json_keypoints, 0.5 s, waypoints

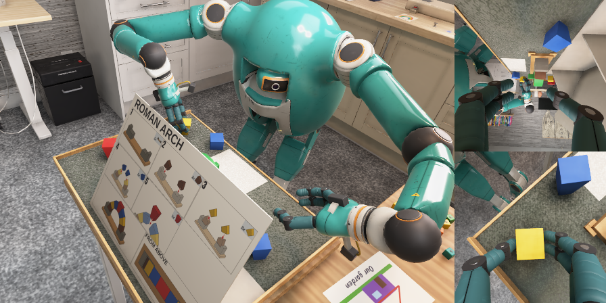R 356 -154 43, -20 28 -94, 81 58 0, 41, tips 0 -29 145, 12 28 147, -12 29 147. L 540 305 155, -24 -81 -53, 96 -28 0, 52, tips 0 35 145, 12 -34 146, -12 -34 146. Base. Camera 995 424 648, -65 -41 -64, -58 81 8
{"right": {"points": [380.5, -187.5, 156.1, 331.9, -171.7, 43.4, 381.1, -136.2, 43.4], "thumb": [0.0, -29.3, 145.4], "index": [11.5, 28.3, 146.7], "middle": [-11.5, 28.6, 146.7]}, "left": {"points": [568.0, 402.5, 218.8, 574.6, 294.8, 155.1, 505.1, 315.0, 154.9], "thumb": [0.0, 35.3, 145.1], "index": [11.5, -34.5, 146.2], "middle": [-11.5, -34.0, 146.3]}, "base": [0.0, 0.0, 0.000]}

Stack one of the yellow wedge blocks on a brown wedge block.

{"right": {"points": [380.1, -189.1, 164.9, 340.0, -165.7, 52.4, 373.1, -142.3, 52.8], "thumb": [0.0, -11.5, 140.4], "index": [11.5, 14.2, 143.6], "middle": [-11.5, 15.3, 143.5]}, "left": {"points": [568.0, 402.5, 218.8, 574.7, 294.7, 155.1, 504.9, 315.1, 154.8], "thumb": [0.0, 35.5, 145.1], "index": [11.5, -34.2, 146.3], "middle": [-11.5, -34.3, 146.3]}}
